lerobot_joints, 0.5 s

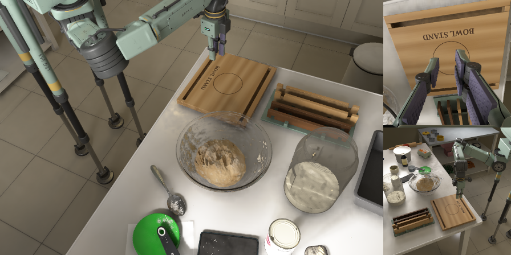R joints 23 109 -79 107 111 -95 79, 603 256 159, 1 0 -100, -13 99 0, 24. Torso joints 599. Base. Camera 1173 -385 912, -44 39 -81, 72 69 -6
{"j1.pos": 22.8, "j2.pos": 109.0, "j3.pos": -78.6, "j4.pos": 107.0, "j5.pos": 111.3, "j6.pos": -94.9, "j7.pos": 79.4, "grip.pos": 20, "t1.pos": 599.2, "forward.pos": 0.0, "left.pos": 0.0, "turn_left.pos": 0.0}

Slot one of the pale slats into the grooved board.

{"j1.pos": 22.8, "j2.pos": 109.0, "j3.pos": -78.6, "j4.pos": 107.0, "j5.pos": 111.3, "j6.pos": -94.9, "j7.pos": 79.5, "grip.pos": 20, "t1.pos": 599.2, "forward.pos": 127.8, "left.pos": -68.8, "turn_left.pos": 3.3}
